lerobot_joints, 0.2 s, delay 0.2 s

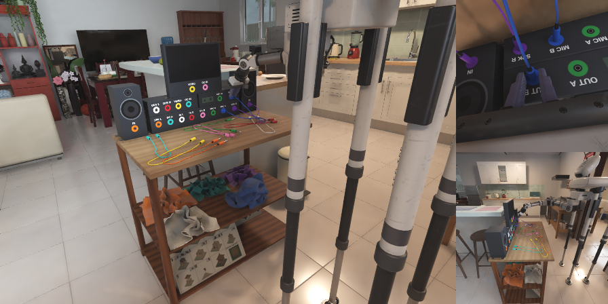R joints 62 94 -97 85 78 -51 29, 914 -201 934, 58 -1 -81, 0 100 0, 23. Torso joints 653. Base. Camera -313 671 1209, 77 -51 -39, -57 -82 -5
{"j1.pos": 62.2, "j2.pos": 93.9, "j3.pos": -96.9, "j4.pos": 84.8, "j5.pos": 77.8, "j6.pos": -51.3, "j7.pos": 28.9, "grip.pos": 21, "t1.pos": 653.3, "forward.pos": 0.0, "left.pos": 0.0, "turn_left.pos": 0.0}

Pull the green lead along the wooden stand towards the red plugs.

{"j1.pos": 66.7, "j2.pos": 97.0, "j3.pos": -95.8, "j4.pos": 94.7, "j5.pos": 77.5, "j6.pos": -53.1, "j7.pos": 33.8, "grip.pos": 12, "t1.pos": 653.2, "forward.pos": 0.2, "left.pos": 0.0, "turn_left.pos": 0.0}
